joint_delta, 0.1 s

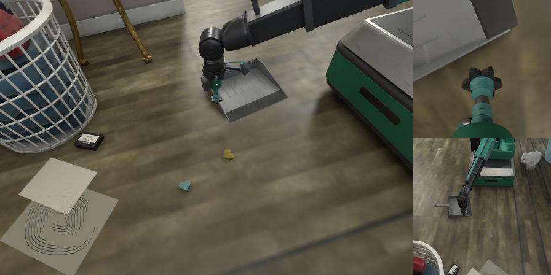R joints 20 70 127 101 0 -70 -20, 674 -230 75, 0 0 -100, 0 100 0, 0. Torso joints 10. Camera 801 295 579, -8 -60 -80, -96 26 -10

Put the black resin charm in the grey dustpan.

R543486495495497514458500
